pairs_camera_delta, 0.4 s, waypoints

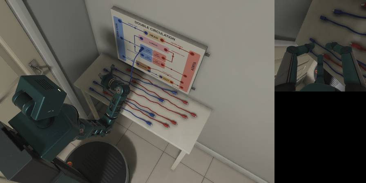R -208 -66 1387, -34 -4 94, 69 67 28, 37, tips 0 -27 153, 23 13 153, -23 13 152. Base. Camera 1262, -2 -50 -87

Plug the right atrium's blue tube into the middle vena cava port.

position x=+29 y=+32 z=+25 rotation rx=-2.6 ry=-12.2 rz=+3.0 grip=+5 thumb thumb_x=+0 thumb_y=-2 thumb_z=+0 index index_x=+2 index_y=+2 index_z=+0 middle middle_x=-2 middle_y=+2 middle_z=+0 | base forward=+0 left=+0 turn_left=+0.0
